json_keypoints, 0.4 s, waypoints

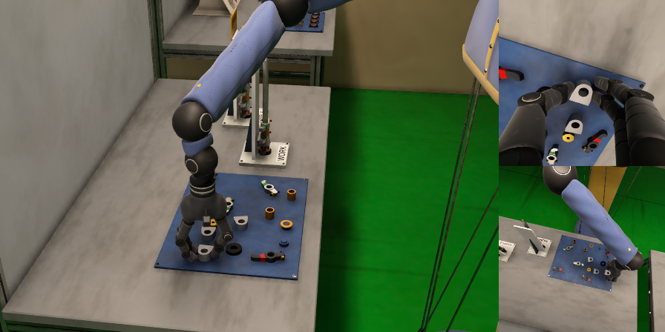R 793 54 30, 0 0 -100, 99 11 0, 31, tips 0 -25 179, 15 31 178, -15 27 181. Base. Camera 666 1321 1022, 1 -86 -51, -100 -1 0
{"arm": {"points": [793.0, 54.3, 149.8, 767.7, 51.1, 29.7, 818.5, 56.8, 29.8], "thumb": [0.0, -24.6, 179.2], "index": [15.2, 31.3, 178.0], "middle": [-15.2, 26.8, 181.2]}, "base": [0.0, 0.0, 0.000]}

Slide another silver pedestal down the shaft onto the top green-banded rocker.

{"arm": {"points": [788.6, 37.0, 197.9, 770.6, 34.6, 77.9, 806.8, 38.7, 77.9], "thumb": [0.0, -22.6, 178.4], "index": [15.2, 31.4, 178.0], "middle": [-15.2, 23.2, 180.2]}, "base": [0.0, 0.0, -0.001]}
